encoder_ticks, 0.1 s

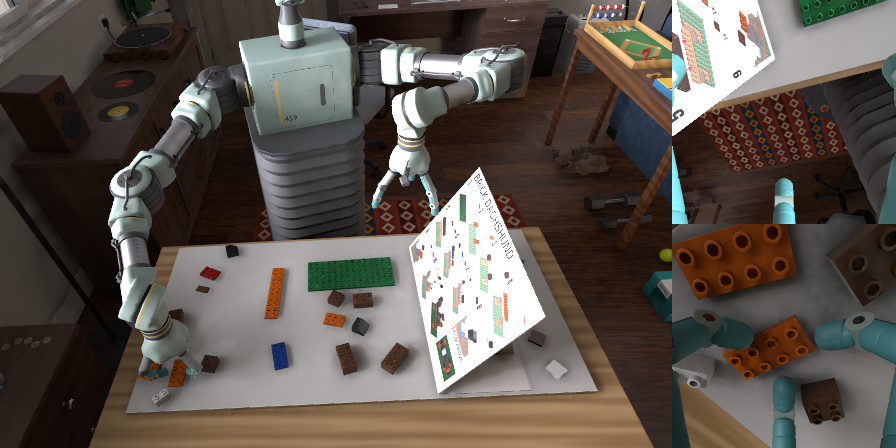R joints 77 41 -87 48 -122 94 53, 606 -433 20, 0 0 -100, -27 96 0, 48, tips 0 -32 133, 27 16 133, -27 16 133. L joints 102 42 -95 120 -115 108 -47, 421 175 202, 0 0 -100, 0 -100 0, 142, tips 0 82 147, 71 -41 147, -71 -41 147. Torso joints 353. Base. Camera 1195 -185 906, -71 16 -68, 27 96 -5
2920,2516,1056,2593,660,3119,2650,48,0,-32,133,27,16,133,-27,16,133,3212,2529,972,3412,742,3273,1511,142,0,82,147,71,-41,147,-71,-41,147,353,0,0,2048

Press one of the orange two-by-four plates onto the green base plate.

2908,2509,1059,2579,663,3104,2649,48,0,-32,133,28,16,133,-28,16,133,3212,2529,973,3412,742,3273,1511,142,0,82,147,71,-41,147,-71,-41,147,353,0,0,2048
